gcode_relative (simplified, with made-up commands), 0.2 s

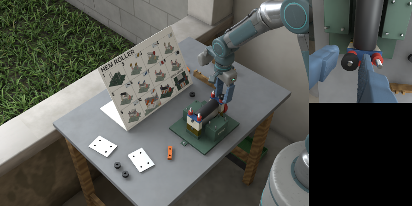R 508 -21 151, 0 -1 -100, 100 -9 0, 35. Base. Camera -177 817 1189, 56 -42 -72, -62 -78 -3

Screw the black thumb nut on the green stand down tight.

G91 G1 X-1.3 Y6.7 Z-0.3 A0.0 B0.0 C25.3 S35.0
